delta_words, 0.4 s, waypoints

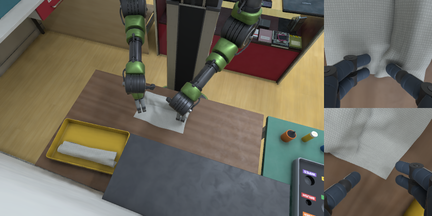R -129 833 479, 3 99 -12, 26 -12 -96, 51, tips 0 -34 145, 12 33 147, -12 33 147. L 83 875 440, 0 100 -1, 35 1 94, 22, tips 0 20 145, 12 -19 147, -12 -19 147. Base. Camera 902, -2 88 48, 100 2 0

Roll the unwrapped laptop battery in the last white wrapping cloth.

R right 2 up 2 away 4 tipaway 1 ccw 21 tipleft 1 open 3t500500500i500501500m500502500 L left 6 down 6 near 14 tipnear 1 tipleft 1 open 14t500510501i500495500m500495500 B500500500
